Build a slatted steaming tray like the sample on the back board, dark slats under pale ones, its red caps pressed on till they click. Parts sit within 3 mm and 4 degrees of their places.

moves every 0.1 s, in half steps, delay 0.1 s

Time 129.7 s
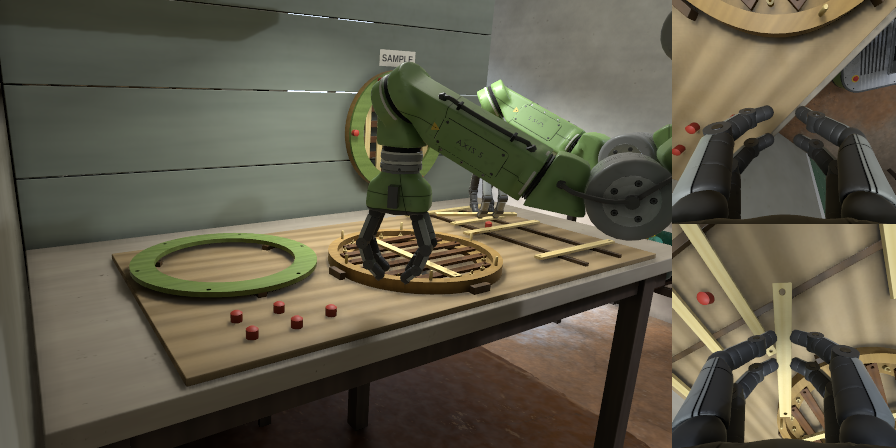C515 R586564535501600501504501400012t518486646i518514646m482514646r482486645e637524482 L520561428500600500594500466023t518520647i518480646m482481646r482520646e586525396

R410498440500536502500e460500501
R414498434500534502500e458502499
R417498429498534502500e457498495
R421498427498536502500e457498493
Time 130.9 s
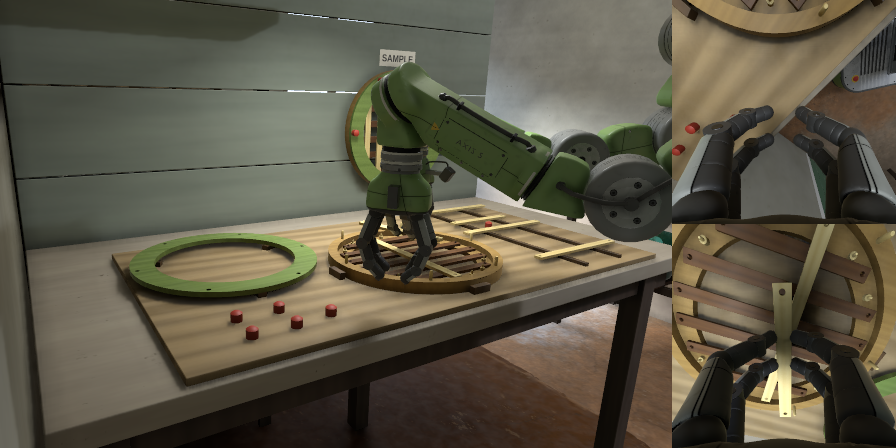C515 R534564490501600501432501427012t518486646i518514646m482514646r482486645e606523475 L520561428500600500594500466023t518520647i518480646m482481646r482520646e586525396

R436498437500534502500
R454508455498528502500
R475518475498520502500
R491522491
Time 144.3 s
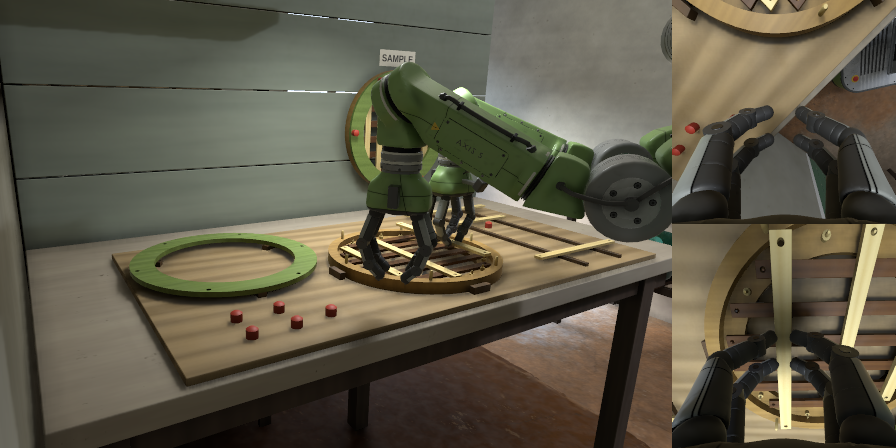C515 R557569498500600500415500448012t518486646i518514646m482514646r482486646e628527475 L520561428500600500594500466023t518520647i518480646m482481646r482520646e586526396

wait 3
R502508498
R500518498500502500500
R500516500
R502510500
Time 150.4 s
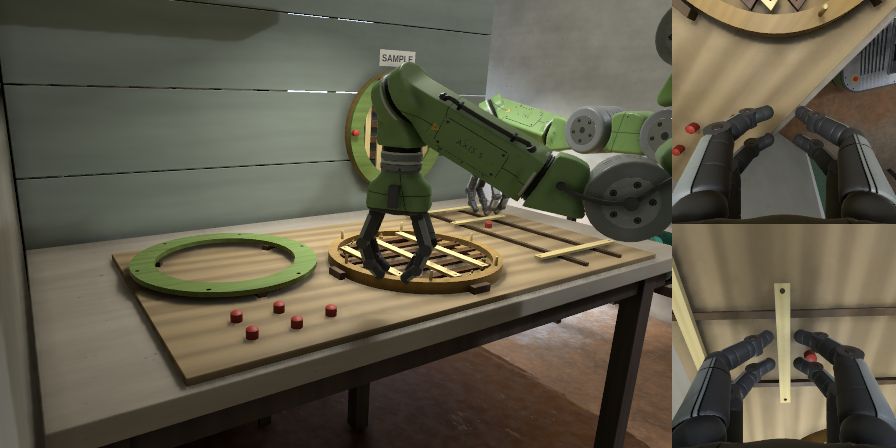C515 R602571578500600500551500414022t518481647i518519646m482519647r482481646e633513508 L520561428500600500594500466023t518520647i518480646m482481646r482520646e586526396

R502522498
R502524498
R500518498
R502510498
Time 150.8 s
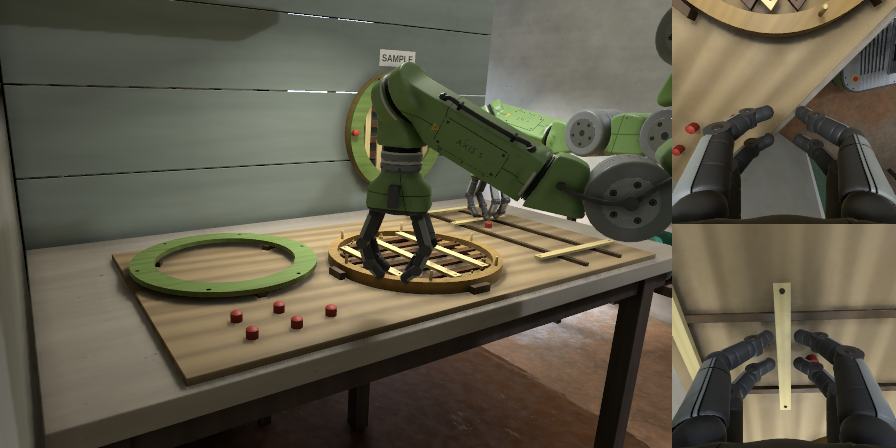C515 R602575578500600499551499414022t518481647i518519646m482519647r482481646e633515508 L520561428500600500594500466023t518520647i518480646m482481646r482520646e586526396

R502504498
hold
hold
hold
R502498498t500506500i500495500m500495500r500504500
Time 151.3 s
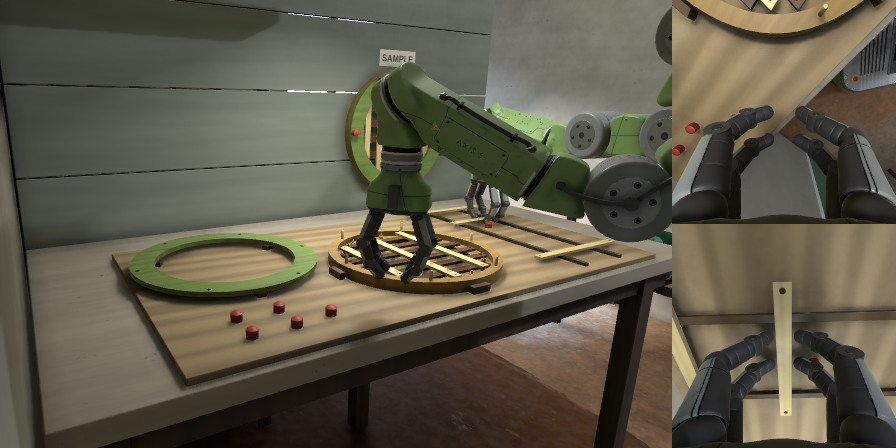C515 R602577578500600500551500414022t518481647i518519646m482519647r482481646e633515508 L520561428500600500594500466023t518520647i518480646m482481646r482520646e586526396

hold
Rt500506500i500495500m500495500r500505500
Rt500500499i500500499m500499500r500505500
Rt500507497i500491496m500490496r500508497
Rt500514494i500481492m500481492r500517493
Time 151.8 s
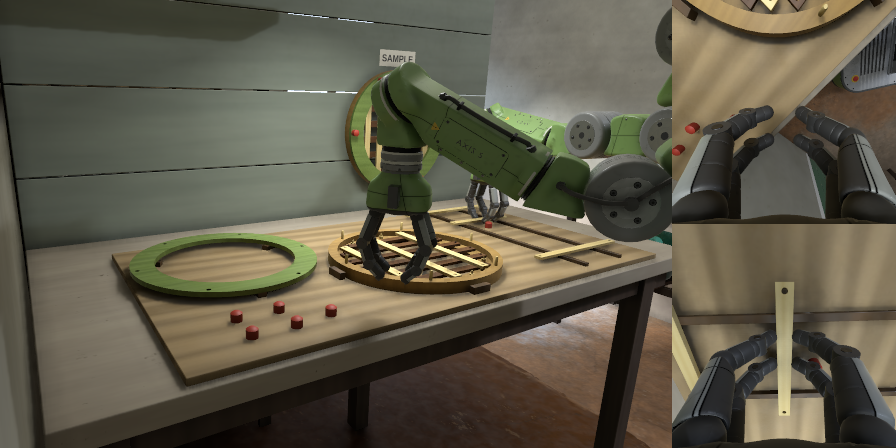C515 R602576578500600500551500414016t518485647i518517647m482516647r482484647e633515508 L520561428500600500594500466023t518520647i518480646m482481646r482520646e586526396

Rt500519491i500474488m500474487r500523488
Rt500517492i500475489
R502488498t500517492i500476489m500476488
R502474498
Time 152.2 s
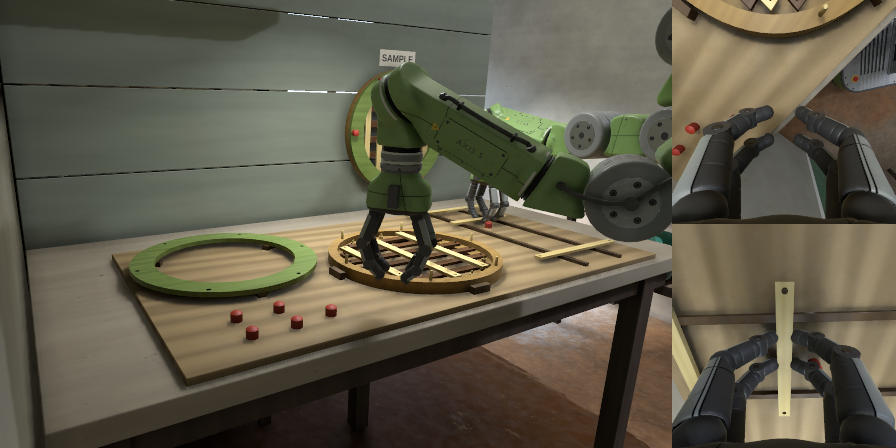C515 R602577578500600500551500414012t518487646i518515646m482514646r482486646e633515508 L520561428500600500594500466023t518520647i518480646m482481646r482520646e586526396

R501458494502504500500
R499444490502512500500
R492446481500520500500
R484460466500530500500
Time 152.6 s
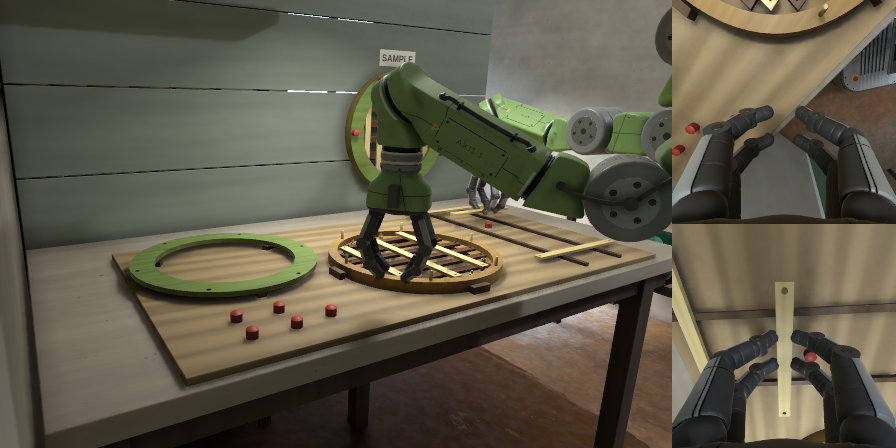C515 R602569577500600501547500412012t518487646i518515646m482514646r482486646e633513507 L520561428500600500594500466023t518520647i518480646m482481646r482520646e586526396

R478480448498536500500
R470492435498538500500
R467496429500538500500
R467498427500538500500
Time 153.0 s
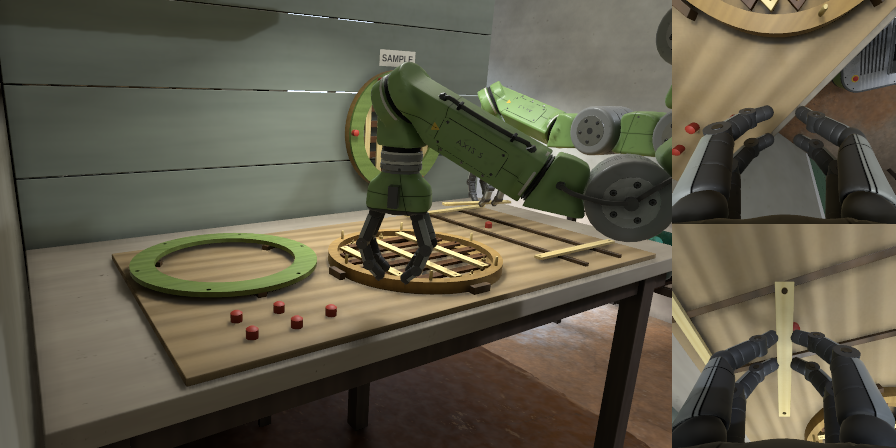C515 R597564568500600500524500403012t518487646i518515646m482514646r482486646e633513500 L520561428500600500594500466023t518520647i518480646m482481646r482520646e586526396

R465498426498538500500
R465500426498538500500
R465500428498538500500
R465500428498538500500
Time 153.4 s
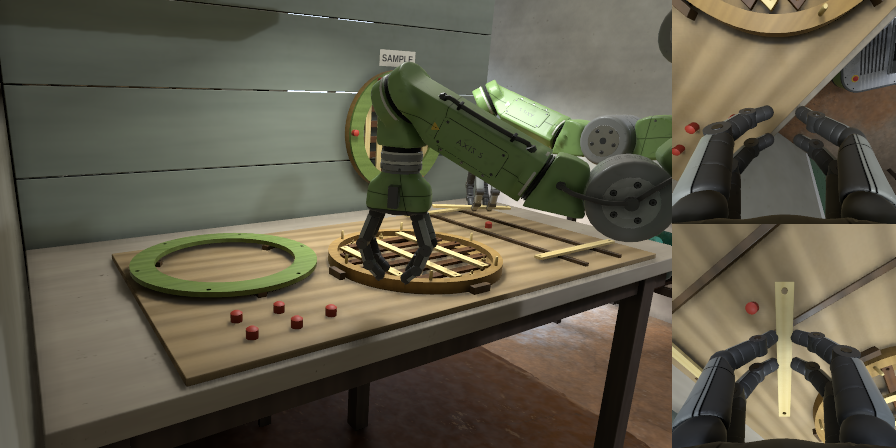C515 R590563552500600501496501400012t518487646i518515646m482514646r482486646e634517491 L520561428500600500594500466023t518520647i518480646m482481646r482520646e586525396

R467498427500538500500
R467498427500538500500
R465498428498538502500
R465498428498538502500
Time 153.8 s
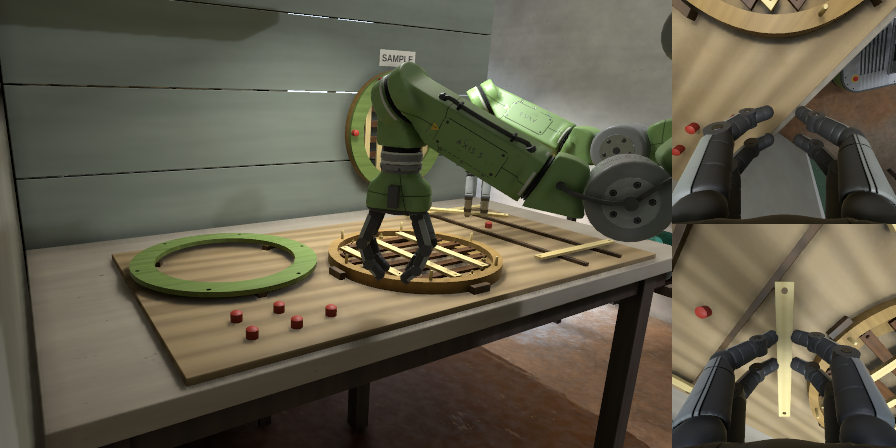C515 R582564537501600501468501405012t518487646i518515646m482514646r482486646e635520483 L520561428500600500594500466023t518520647i518480646m482481646r482520646e586525396

R465500426498538500500
R467498427498538500500
R467498427500538500500
R465498428500538500500
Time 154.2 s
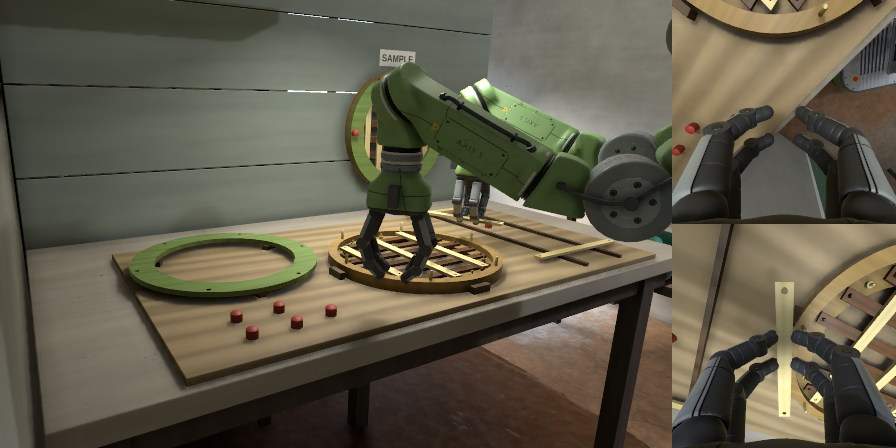C515 R575564522500600500443501418012t518487646i518515646m482514646r482486646e635523478 L520561428500600500594500466023t518520647i518480646m482481646r482520646e586525396

R468498433498538500500e494500487
R473498441498538502500e495494489
R481504456498534502500e497500490
R489514471500526500500e497506494
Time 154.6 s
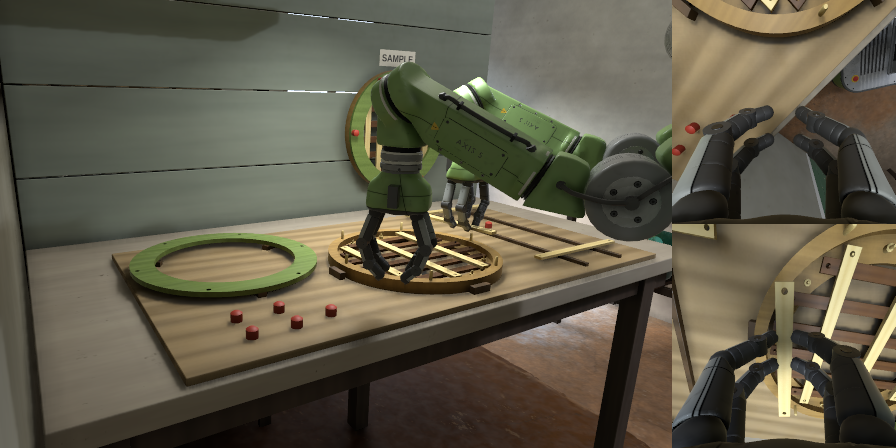C515 R568563508500600501422501437012t518487646i518515646m482514646r482486646e634524475 L520561428500600500594500466023t518520647i518480646m482481646r482520646e586525396

R496520486500516500500e500508498
R499522494498508500500e502510498
R502516498
hold
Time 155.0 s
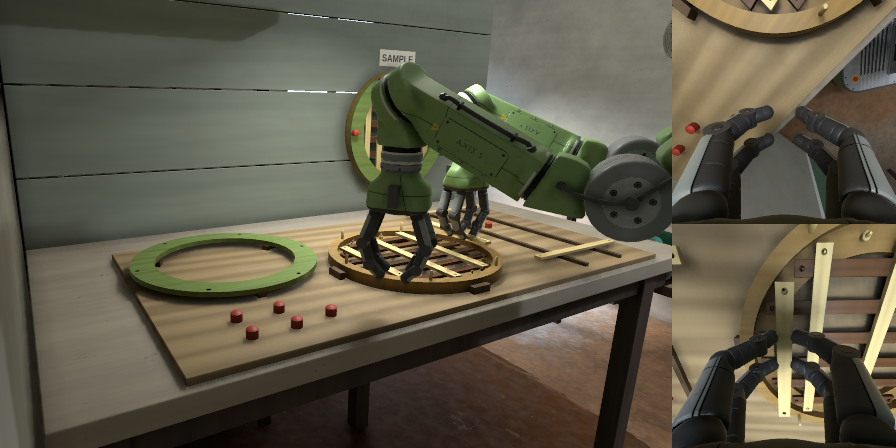C515 R566568504501600500414501448012t518487646i518515646m482514646r482486646e634526474 L520561428500600500594500466023t518520647i518480646m482481646r482520646e586525396

hold
hold
hold
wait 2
R502510500500498502500
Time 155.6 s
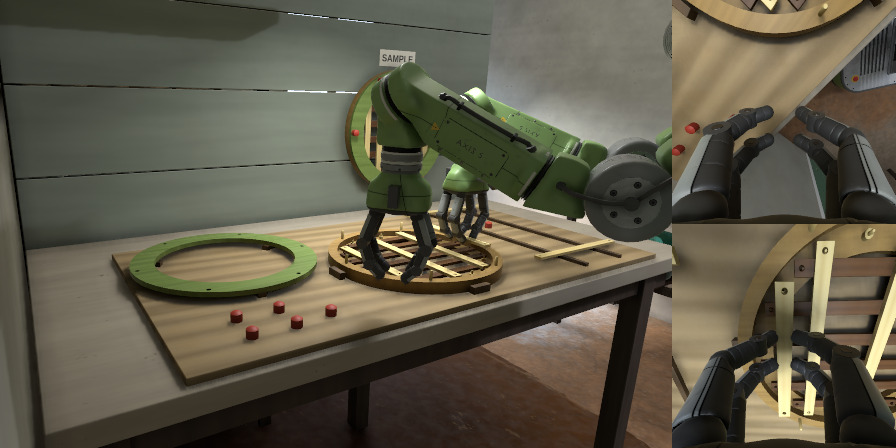C515 R566569504501600500414500448012t518487646i518515646m482514646r482486646e634526474 L520561428500600500594500466023t518520647i518480646m482481646r482520646e586525396

R504520500500496502500
R504518498
R502510498
R502506498
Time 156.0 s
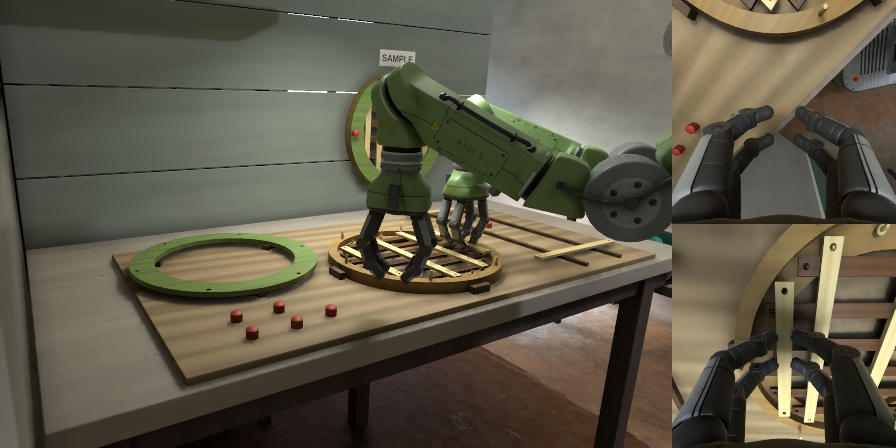C515 R566572504500600499415500447012t518487646i518515646m482514646r482486646e635528474 L520561428500600500594500466023t518520647i518480646m482481646r482520646e586525396

R502508500
R502510500
R502508498
R502504498
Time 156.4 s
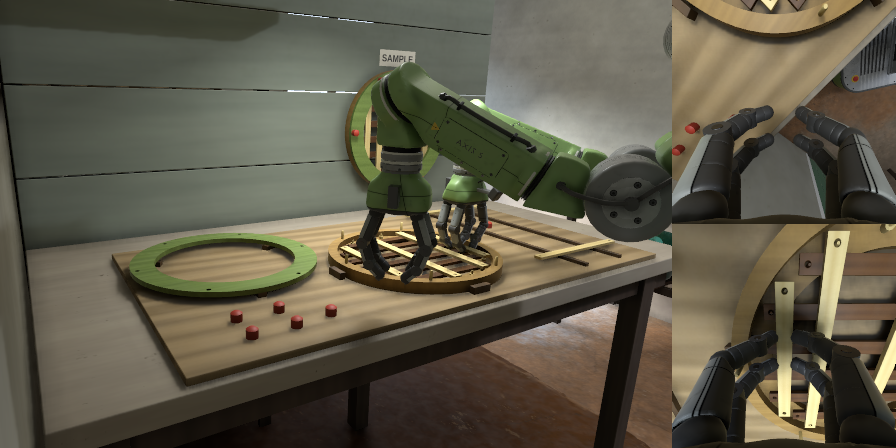C515 R566574504500600500415500447012t518487646i518515646m482514646r482486646e635529474 L520561428500600500594500466023t518520647i518480646m482481646r482520646e586525396

hold
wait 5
Rt500509497i500488496m500487495r500512495
Rt500499500i500499500m500499500r500501500
Ri500501500m500501500r500499500
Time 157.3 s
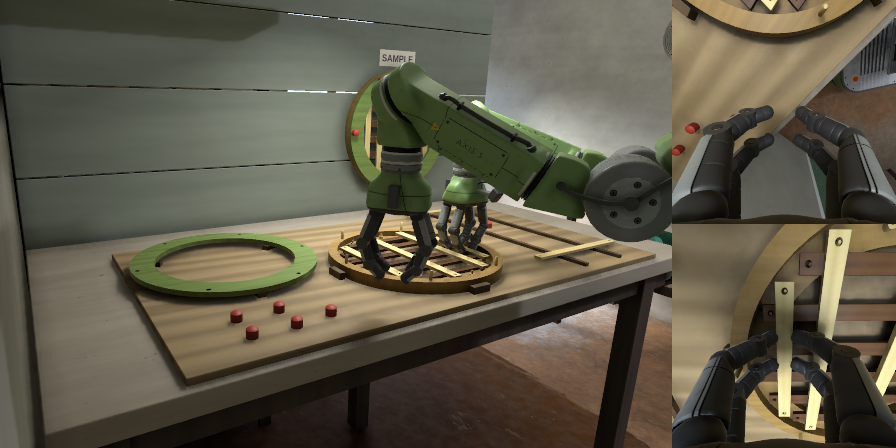C515 R566575504500600500415500447013t518487646i518515646m482514646r482486646e635530474 L520561428500600500594500466023t518520647i518480646m482481646r482520646e586525396

Rt500499500i500501500m500501500r500499500
Rt500499499i500502499m500502499r500499499
Rt500498500i500502500m500502500r500498500
Rt500498500i500502500m500502500r500498500
Rt500498500
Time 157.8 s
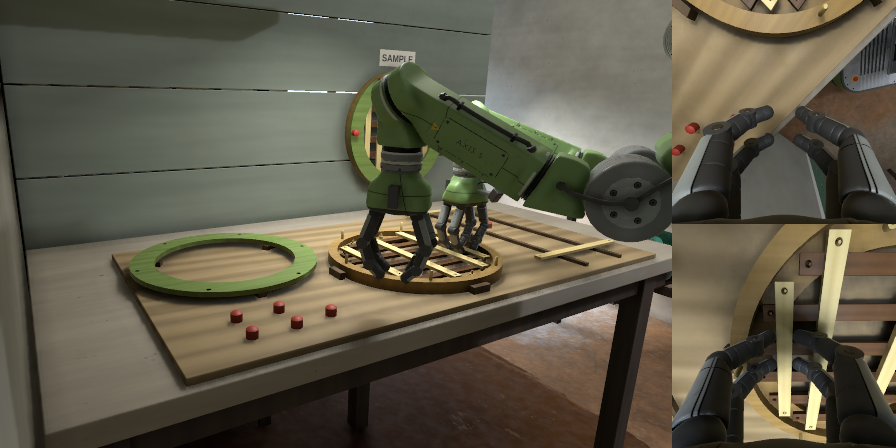C515 R566575504500600500415500447019t518483647i518519646m482518647r482483646e635530474 L520561428500600500594500466023t518520647i518480646m482481646r482520646e586525396

R502490498t500498500i500499500
R502476498i500500501m500501500r500499500
R502464502500496500500t500499500
R503456508500490500500
R507462523500482500500
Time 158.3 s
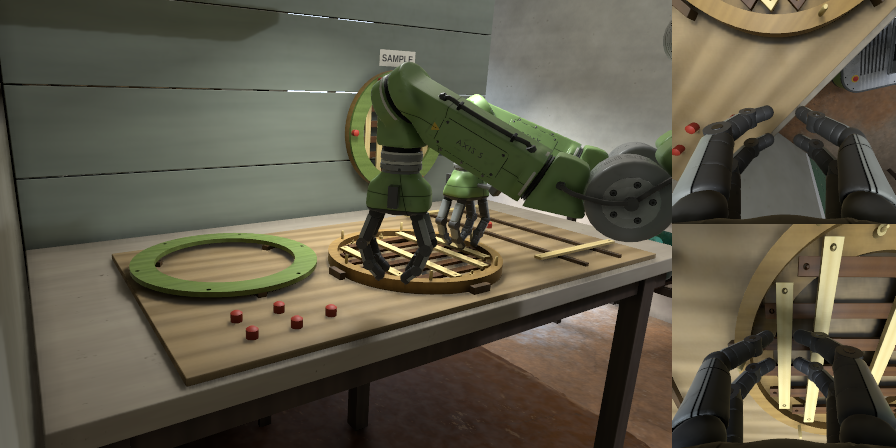C515 R566571504500600500416500446022t518481647i518519647m482519647r482481646e635528474 L520561428500600500594500466023t518520647i518480646m482481646r482520646e586525396

R512478547500472500500
R516494569500464500500i500500499
R520498584502462500500
R521498592502462500500
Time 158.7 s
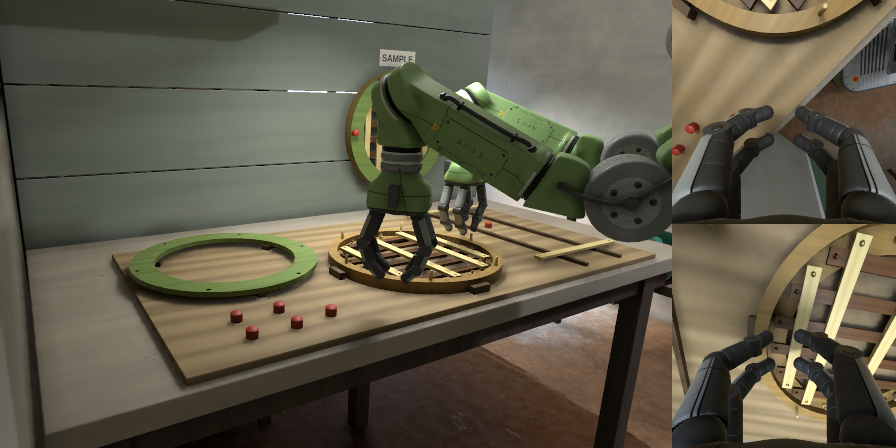C515 R568566514500600499428499431022t518481647i518519647m482519647r482481646e633523477 L520561428500600500594500466023t518520647i518480646m482481646r482520646e586525396

R523498594502462500500
R523498594502462502500
R523496592502462502500
R523496594502462500500
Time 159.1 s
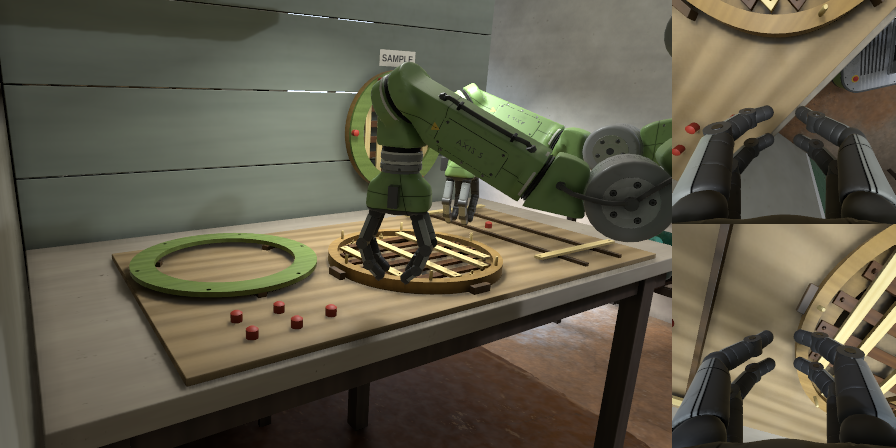C515 R572566534500600499450499413022t518481647i518519646m482519647r482481646e630520485 L520561428500600500594500466023t518520647i518480646m482481646r482520646e586526396

R521498594502462500500
R521498594502462500500e482474556
R521498592502462502500e485472558
R521498594502462502500
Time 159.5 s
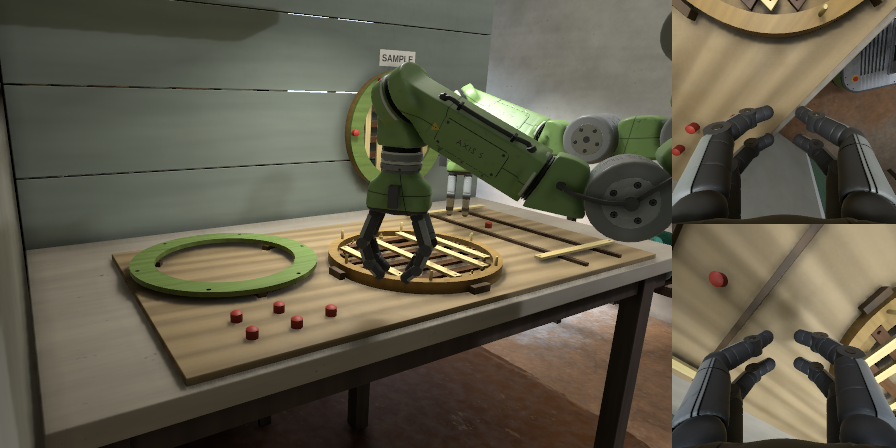C515 R577566557500600499479499402022t518481646i518519646m482519647r482481646e625513500 L520561428500600500594500466023t518520647i518480646m482481646r482520646e586525396

R523498594502462500500
R523496594502460500500
R521496592502462502500
R521498592504462502500
